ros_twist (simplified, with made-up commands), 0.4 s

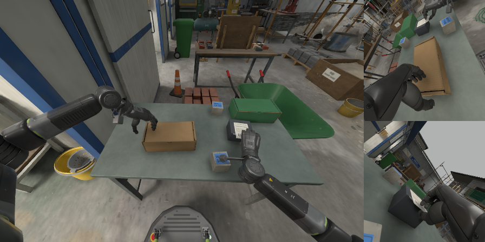R 462 -323 82, 62 -37 -69, 71 -12 70, 12, tips 15 33 124, 21 61 125, 4 60 125, -12 59 122, -28 60 109. L 465 179 141, -5 11 -99, -40 91 12, 64, tips 15 -7 124, 21 -86 125, 4 -86 125, -13 -87 122, -27 -89 109. Base. Head 0 45. Camera 93 0 601, 68 0 -73, 0 -100 0

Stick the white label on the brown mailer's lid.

right_twist: {linear: {x: -0.001, y: 0.000, z: 0.001}, angular: {x: 0.00, y: 0.00, z: 0.00}}
right_gripper: {position: 0.000}
right_thumb: {thumb_x: 0.001, thumb_y: 0.014, thumb_z: 0.000}
right_index: {index_x: 0.000, index_y: -0.004, index_z: 0.001}
right_middle: {middle_x: 0.000, middle_y: -0.015, middle_z: 0.000}
right_ring: {ring_x: 0.000, ring_y: -0.012, ring_z: 0.000}
right_little: {little_x: 0.000, little_y: -0.012, little_z: 0.000}
left_twist: {linear: {x: -0.001, y: 0.000, z: 0.000}, angular: {x: 0.00, y: 0.00, z: 0.00}}
left_gripper: {position: 0.064}
left_thumb: {thumb_x: 0.000, thumb_y: 0.000, thumb_z: 0.000}
left_index: {index_x: 0.000, index_y: 0.000, index_z: 0.000}
left_middle: {middle_x: 0.000, middle_y: 0.000, middle_z: 0.000}
left_ring: {ring_x: 0.000, ring_y: 0.000, ring_z: 0.000}
left_little: {little_x: 0.000, little_y: 0.000, little_z: 0.000}
cmd_vel: {linear: {x: 0.000, y: 0.000}, angular: {z: 0.000}}
head: {pan: 0.00, tilt: 0.00}
